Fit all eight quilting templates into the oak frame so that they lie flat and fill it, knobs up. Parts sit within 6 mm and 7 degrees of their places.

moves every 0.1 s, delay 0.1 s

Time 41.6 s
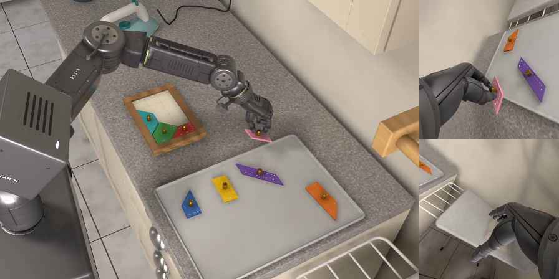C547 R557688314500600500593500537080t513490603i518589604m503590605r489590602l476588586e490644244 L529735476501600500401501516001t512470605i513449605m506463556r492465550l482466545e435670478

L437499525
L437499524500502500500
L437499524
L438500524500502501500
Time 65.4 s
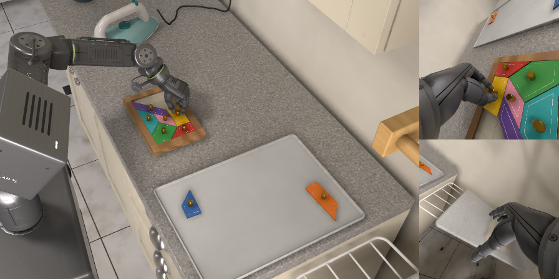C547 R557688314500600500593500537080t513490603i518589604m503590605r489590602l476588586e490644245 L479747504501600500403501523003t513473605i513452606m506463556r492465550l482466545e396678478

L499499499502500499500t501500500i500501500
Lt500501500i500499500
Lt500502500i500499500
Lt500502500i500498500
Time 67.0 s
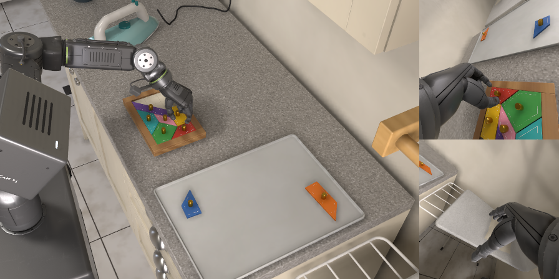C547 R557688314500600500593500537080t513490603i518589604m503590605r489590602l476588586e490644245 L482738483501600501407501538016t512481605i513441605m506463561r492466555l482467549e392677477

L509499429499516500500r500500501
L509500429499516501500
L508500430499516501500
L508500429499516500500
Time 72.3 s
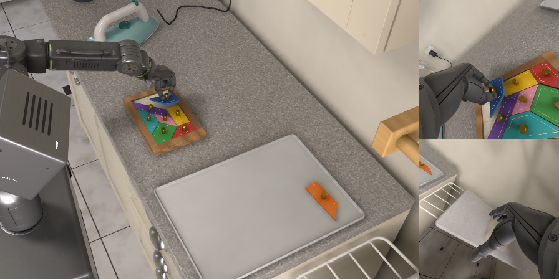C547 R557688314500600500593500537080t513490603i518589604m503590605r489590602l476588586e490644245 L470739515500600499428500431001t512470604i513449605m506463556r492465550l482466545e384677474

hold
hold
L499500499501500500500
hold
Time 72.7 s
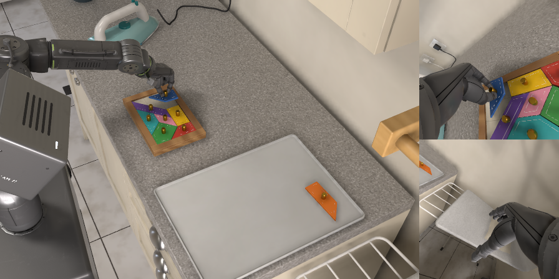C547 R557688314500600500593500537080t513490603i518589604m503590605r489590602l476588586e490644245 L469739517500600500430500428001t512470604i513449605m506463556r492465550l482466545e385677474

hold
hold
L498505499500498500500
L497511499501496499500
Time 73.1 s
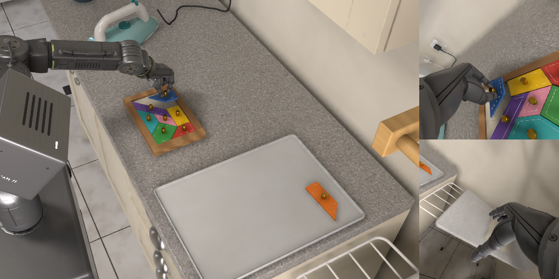C547 R557688314500600500593500537080t513490603i518589604m503590605r489590602l476588586e490644245 L469740517500600500430500428001t512470604i513449605m506463556r492465550l482466545e385677474

L497514499
L498513499
L498511499
L498509499
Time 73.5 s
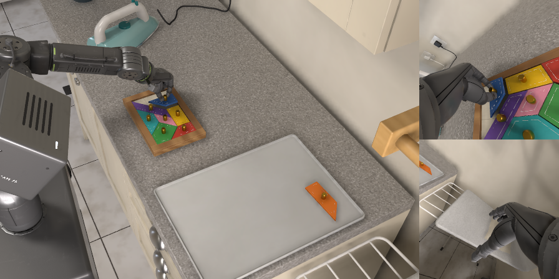C547 R557688314500600500593500537080t513490603i518589604m503590605r489590602l476588586e490644245 L468745517501600501433501426001t512470604i513449605m506463556r492465550l482466545e385677474

L499506499
L500503498
L500502498
L500501497t502494498r500500499
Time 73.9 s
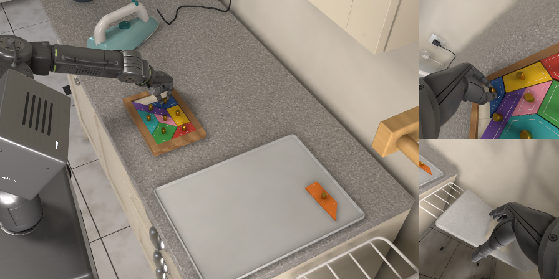C547 R557688314500600500593500537080t513490603i518589604m503590605r489590602l476588586e490644245 L468747517501600501433501426001t512470604i513449605m506463556r492465550l482466545e386677474

hold
L500500498
hold
hold
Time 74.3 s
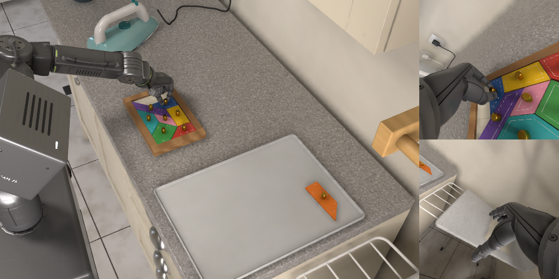C547 R557688314500600500593500537080t513490603i518589604m503590605r489590602l476588586e490644245 L469747517501600501433501426001t513470604i513449605m506463556r492465550l482466545e386677474

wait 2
Lt500496499i500505499
L499499498m500500501r500500501
hold
Li501505499l500500501
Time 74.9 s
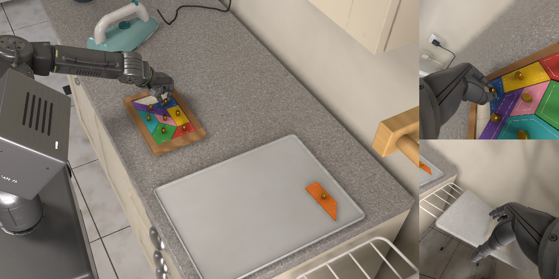C547 R557688314500600500593500537080t513490603i518589604m503590605r489590602l476588586e490644245 L469747516501600501433501426002t513470604i513449605m506463556r492465550l482466545e386677474

hold
hold
L499499499501500501500t500498499i500503499
L499499499501500502500t500501500i499500500l500500499
Li500499500
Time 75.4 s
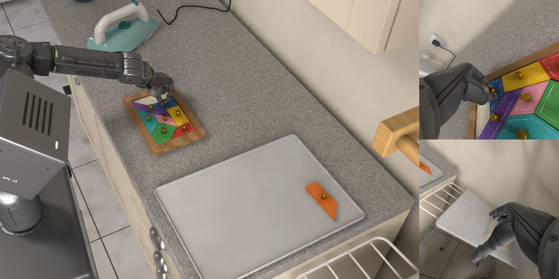C547 R557688314500600500593500537080t513490603i518589604m503590605r489590602l476588586e490644245 L469747516500600502433501426002t512471604i513448605m506463557r492465551l482466546e386677474

L499499499501500501500t500501500i500498500
Lt500502500i500498500
Lt500503500i499497500
Lt500508500i499494500m500500502r500500502l500500501
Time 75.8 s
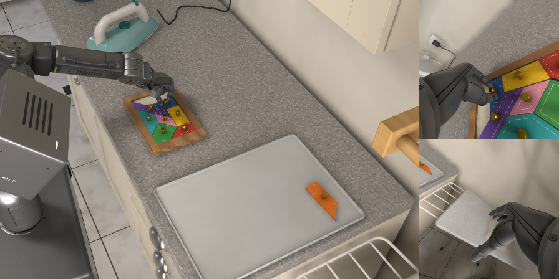C547 R557688314500600500593500537080t513490603i518589604m503590605r489590602l476588586e490644245 L469747516499600502433501426006t512473604i513446606m506463557r492465551l482466545e386677474

L500498500i500495500r500501503l500501503
L500487500499500499500m499499503
L501476499m499500502r500501502l501501503
L506474493499499498500r500500502
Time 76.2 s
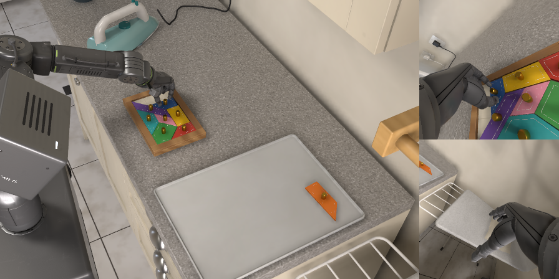C547 R557688314500600500593500537080t513490603i518589604m503590605r489590602l476588586e490644245 L469744516500600502433501426015t512479604i513441606m505463560r492466554l482467548e385677474

L515481486499499499500m500500502
L530489475499498499500l500500501
L542493466500497500500
L550496459500497500500m500500501
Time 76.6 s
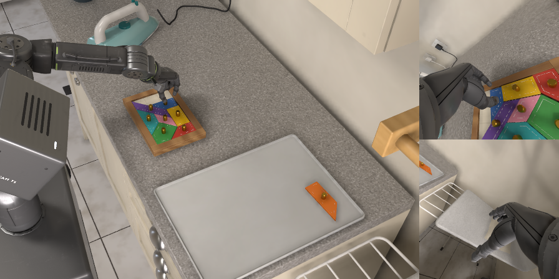C547 R557688314500600500593500537080t513490603i518589604m503590605r489590602l476588586e490644245 L477739510501600501434501425015t512480604i513441606m505463561r492466555l482468550e389677476

L553497456500497500500
L554498456500497500500e553498512
L553498456500496500500e557497510
L553499456500496500500e562497506
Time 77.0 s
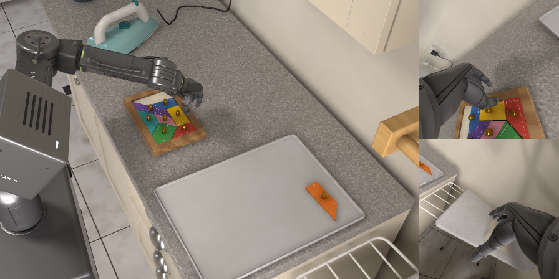C547 R557688314500600500593500537080t513490603i518589604m503590605r489590602l476588586e490644244 L495738496500600501437501422015t512480604i513441606m505463562r492466555l482468550e405677480

L553500456500496500500e563498502
L553499456500497500500e564498498
L554499456500497499500
L553499456500497499500
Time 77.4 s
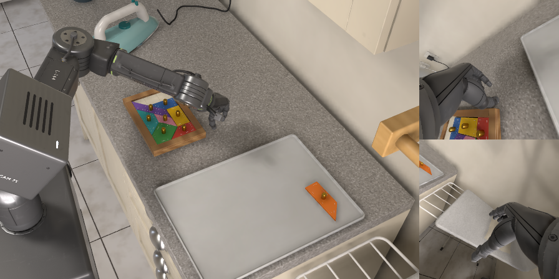C547 R557688314500600500593500537080t513490603i518589604m503590605r489590602l476588586e490644245 L513738482500600501441500419015t512480604i513441606m505463562r492466555l482468550e426676480

L553499456500496499500
L553499456500496500500e566496479
L553499456499496500500e567488471
L553499456500497500500e567480465
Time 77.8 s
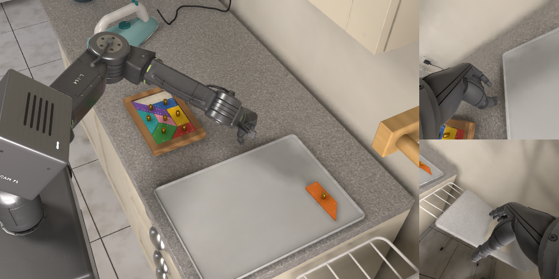C547 R557688314500600500593500537080t513490603i518589604m503590605r489590602l476588586e490644244 L531739468499600500444500417015t512480604i513441606m505463562r492466555l482468550e448675474

L553498456500497499500e565481459
L553498457500497499500e561490455
L552498457500496499500e557494450
L552499457500496499500e552500446
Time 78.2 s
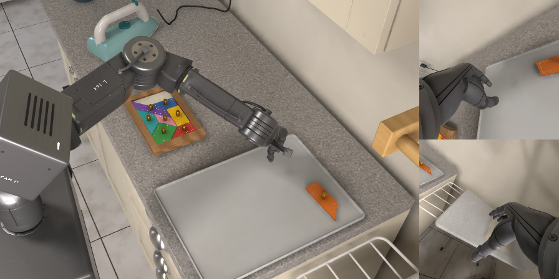C547 R557688314500600500593500537080t513490603i518589604m503590605r489590602l476588586e490644244 L549738453499600500448500415015t512480604i513441606m505463562r492466555l482468550e468670460

L552501457500496499500e550506440
L553507457500497499500
L551514459500497499500
L541516466
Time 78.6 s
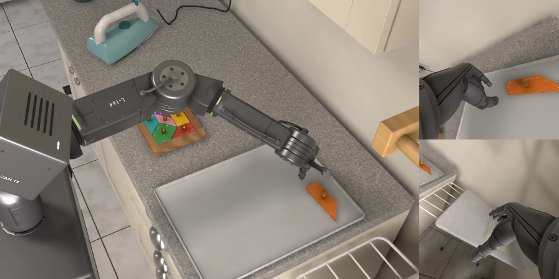C547 R557688314500600500593500537080t513490603i518589604m503590605r489590602l476588586e490644244 L567740439499600500451499413015t512480604i513441606m505463562r492466555l482468550e484674439

L529515475500498499500
L515510486
hold
hold
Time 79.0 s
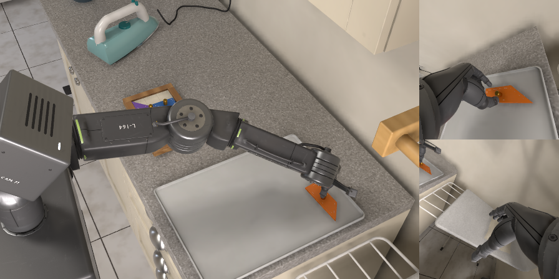C547 R557688314500600500593500537080t513490603i518589604m503590605r489590602l476588586e490644244 L575744432500600500453499412015t512480604i513441606m505463562r492466555l482468550e490682424

hold
hold
hold
hold
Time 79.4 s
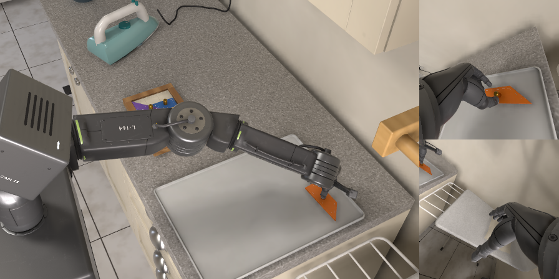C547 R557688314500600500593500537080t513490603i518589604m503590605r489590602l476588586e490644244 L575744432500600500453500412015t512480604i513441606m505463562r492466555l482468550e490682424

hold
L497499502
hold
L497499502
hold
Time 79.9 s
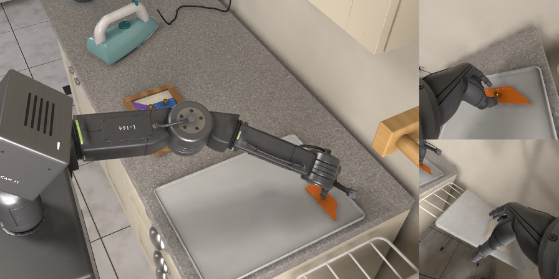C547 R557688314500600500593500537080t513490603i518589604m503590605r489590602l476588586e490644244 L575744433500600500453500412015t512480604i513441606m505463562r492466555l482468550e490682425

hold
hold
L497507501t500495500i500506500
L497514501
L497517500t500495500i500506500e500517493
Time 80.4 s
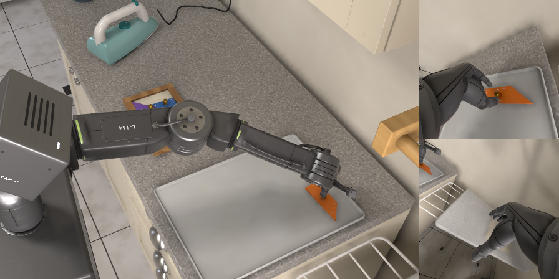C547 R557688314500600500593500537080t513490603i518589604m503590605r489590602l476588586e490644244 L575746433500600500453500412012t512478604i513443606m505463562r492466555l482468550e490683424

L497513500t500496500i500507500e501516494
Lt500496500i500507500
Lt500496500i501507500
Lt500499500i500503499
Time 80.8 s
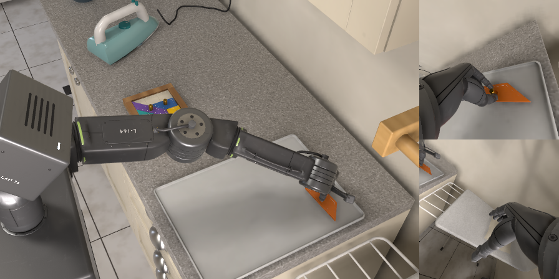C547 R557688314500600500593500537080t513490603i518589604m503590605r489590602l476588586e490644244 L574750433500600500453500412004t512473605i513450606m505463562r492466555l482468550e489687424

L498500500t500495498i501507497
Lt501494498i502508497m500500497r500500498l500500498
L498499500t501493498i501508498l501500498
L498495500i501507498r500500497
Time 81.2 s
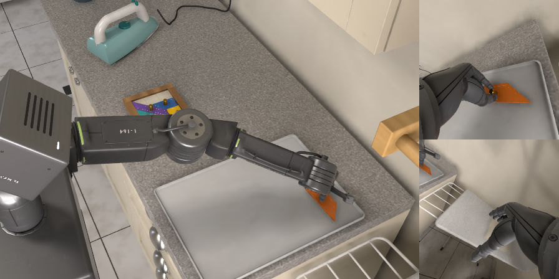C547 R557688314500600500593500537080t513490603i518589604m503590605r489590602l476588586e490644244 L574750433500600500453500412003t513473604i514452606m505463560r492466554l482468549e489687423

L497489502m500500497l501500498
L491476507501503500500r500500498
L482465514500507500500
L468461525500513500500
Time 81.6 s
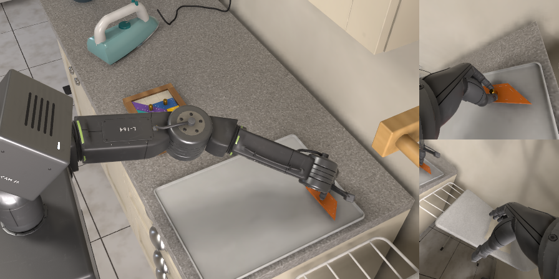C547 R558688314500600500593500537080t513490603i518589604m503590605r489590602l476588586e490644244 L574746434500600500452500412003t513473604i513452606m505463557r492466552l483468547e488682431

Re501500501 L455465535500517500500m500500499r499499498l500499499e459465578
L447476542500520500500e448470577
L443487543499522501500
L443496543499523501500
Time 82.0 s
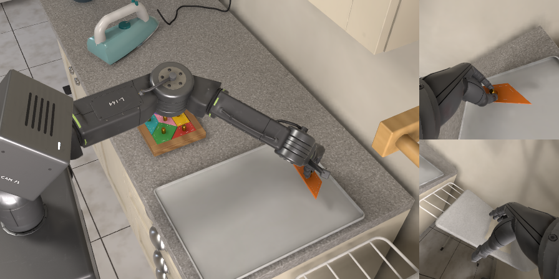C547 R557688314500600500593500537080t513490603i518589604m503590605r489590602l476588586e490644244 L560736445501600501436502423003t513473604i513452606m505463556r491465550l482467546e473672456

L443499543499523501500
L444499544499523501500
L444499544499522501500
L444500544500522501500
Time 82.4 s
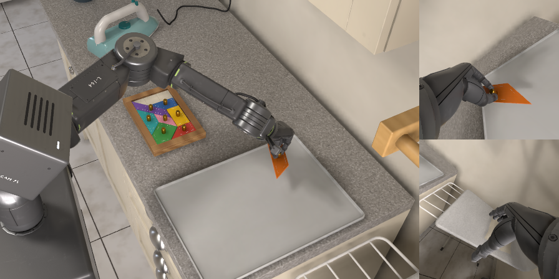C547 R557688314500600500593500537080t513490603i518589604m503590605r489590602l476588586e490644244 L542735458501600501418501442003t513473604i513452606m505463556r491465550l482467546e450671472

L444500544500522501500
L444500544500523500500
L444499543500523500500
L444499543500523500500
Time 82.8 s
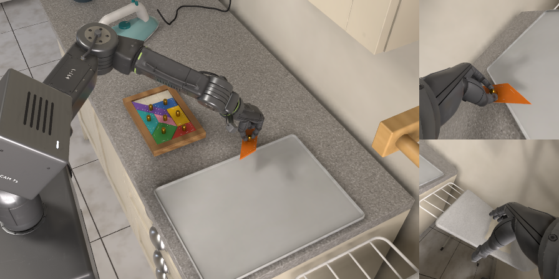C547 R557688314500600500593500537080t513490603i518589604m503590605r489590602l476588586e490644244 L524735473500600501406500465003t513473604i513452606m505463556r491465550l482467546e427672480

L444499543500522500500
L445500544500522500500
L445499544500522500500
L445499544500523500500
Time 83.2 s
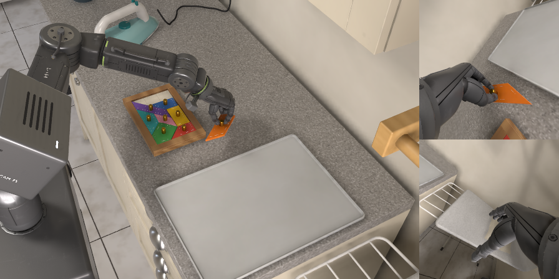C547 R557688314500600500593500537080t513490603i518589604m503590605r489590602l476588586e490644244 L506735487500600501401500489003t513473604i513452606m505463556r491465550l482467546e408674480

L445499544500523500500
L445500543500523500500
L445499543499522500500
L445500543499522501500
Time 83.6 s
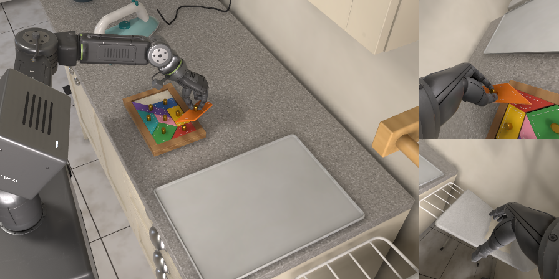C547 R557688314500600500593500537080t513490603i518589604m503590605r489590602l476588586e490644244 L488735501501600500401500515003t513473604i513452606m505463556r491465550l482467546e398676478

L445500543500523501500
L446505542500523500500
L448509540500522500500
L457511533500518500500
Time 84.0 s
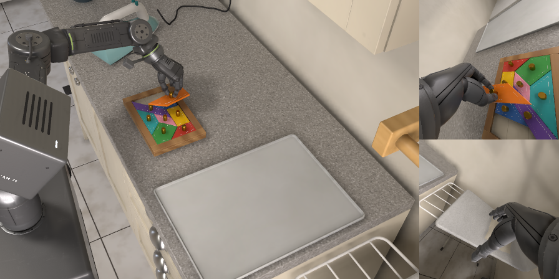C547 R557688314500600500593500537080t513490603i518589604m503590605r489590602l476588586e490644244 L471736515501600500408501540003t513473604i513452606m505463556r491465550l482467546e398677478

L467509525501513501500
L481505514501508501500
hold
hold
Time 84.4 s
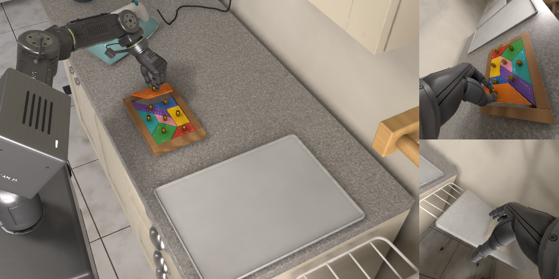C547 R557688314500600500593500537080t513490603i518589604m503590605r489590602l476588586e490644244 L460739523501600500415501553003t513473604i513452606m505463556r491465550l482467546e402677479

hold
hold
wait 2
L500500498
hold
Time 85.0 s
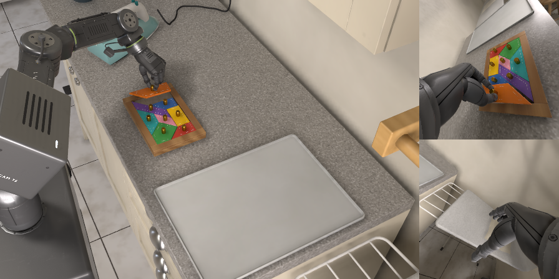C547 R557688314500600500593500537080t513490603i518589604m503590605r489590602l476588586e490644244 L460739524500600500415500553003t513473604i513452606m505463556r491465550l482467546e402677479

L500499498
hold
hold
L501503498500497502500
L502507497500495503500
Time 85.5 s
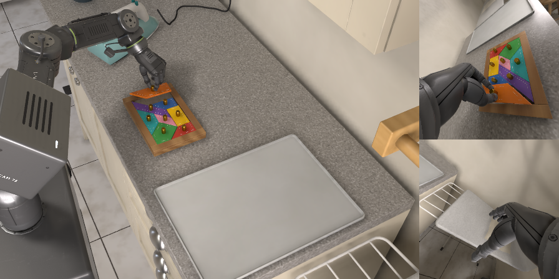C547 R557688314500600500593500537080t513490603i518589604m503590605r489590602l476588586e490644244 L460740523500600500415500553003t513473604i513452606m505463556r491465550l482467546e402677479

L502512498499495504500
L501513499498497503500
L500511500
L500508499
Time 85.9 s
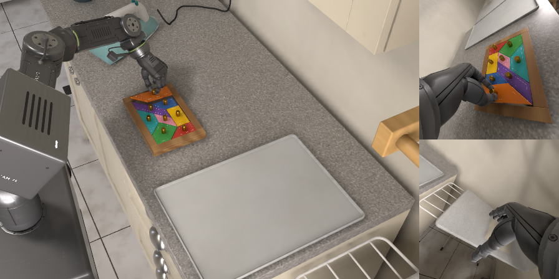C547 R557688314500600500593500537080t513490603i518589604m503590605r489590602l476588586e490644244 L461744523496600498413497549003t513473604i513452606m505463556r491465550l482467546e404678480

L500504501
L500501502
L500501502502500499500
L499501500504500498500
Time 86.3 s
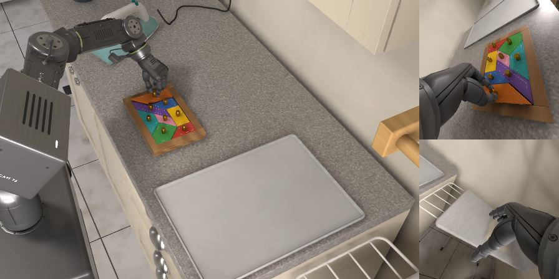C547 R557688314500600500593500537080t513490603i518589604m503590605r489590602l476588586e490644244 L461745524496600498413497549003t513473604i513452606m505463556r491465550l482467546e406679480

L499502498505500497500
L498502497504500497500
hold
hold
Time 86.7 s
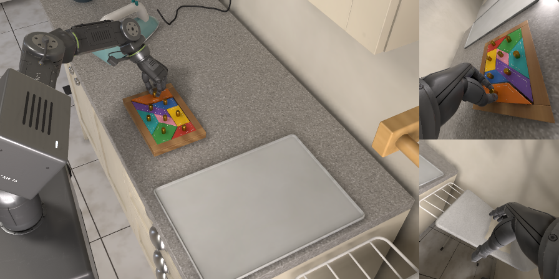C547 R557688314500600500593500537080t513490603i518589604m503590605r489590602l476588586e490644244 L461746523499600503413498549003t513473604i513452606m505463556r491465550l482467546e402679479

hold
hold
L499499499502500499500t501496499i500503499
Lt501500500i500501500
L499499499502500499500t500501500i500499500
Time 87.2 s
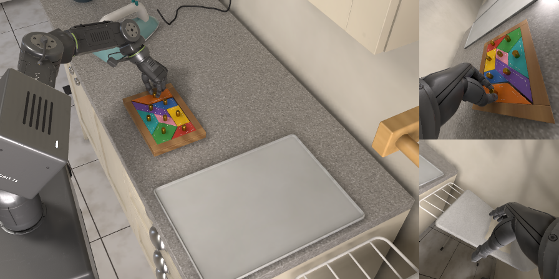C547 R557688314500600500593500537080t513490603i518589604m503590605r489590602l476588586e490644244 L461746524500600504413498549004t513474605i513451606m505463556r491465550l482467546e401679479

Lt500502500i500499500
Lt500502500i500498500
Lt500503500i500497500
Lt500508500i499490500m500500502r500500502l500500501
L499497499t500512500i499485500r500501503l500501502
